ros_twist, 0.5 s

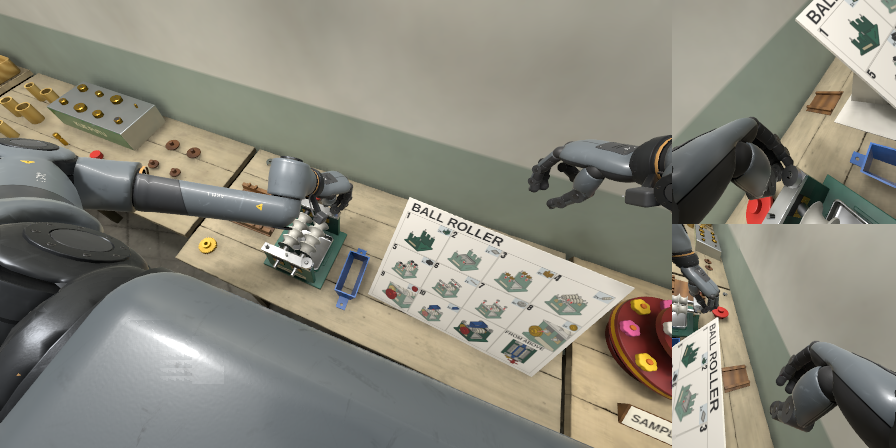R 523 -216 1148, 0 -1 -100, 78 62 0, 21, tips 17 28 123, 25 66 125, 6 65 125, -13 40 67. L 483 169 944, 3 1 -100, -88 47 -2, 0, tips 7 -52 115, 24 -57 124, 6 -57 124, -14 -43 56. Base. Head 22 60. Camera 114 23 1547, 46 18 -87, 37 -93 0

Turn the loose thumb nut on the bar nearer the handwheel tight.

right_twist: {linear: {x: 0.001, y: 0.001, z: 0.000}, angular: {x: 0.00, y: 0.00, z: 0.00}}
right_gripper: {position: 0.021}
right_thumb: {thumb_x: 0.000, thumb_y: 0.000, thumb_z: 0.000}
right_index: {index_x: 0.000, index_y: 0.000, index_z: 0.000}
right_middle: {middle_x: 0.000, middle_y: 0.000, middle_z: 0.000}
right_ring: {ring_x: 0.000, ring_y: 0.000, ring_z: 0.000}
left_twist: {linear: {x: 0.000, y: 0.001, z: 0.001}, angular: {x: 0.00, y: 0.00, z: 0.00}}
left_gripper: {position: 0.000}
left_thumb: {thumb_x: -0.005, thumb_y: 0.023, thumb_z: 0.014}
left_index: {index_x: 0.003, index_y: -0.016, index_z: 0.008}
left_middle: {middle_x: 0.000, middle_y: -0.016, middle_z: 0.009}
left_ring: {ring_x: 0.000, ring_y: 0.000, ring_z: 0.005}
cmd_vel: {linear: {x: 0.000, y: 0.000}, angular: {z: 0.000}}
head: {pan: 0.00, tilt: 0.00}
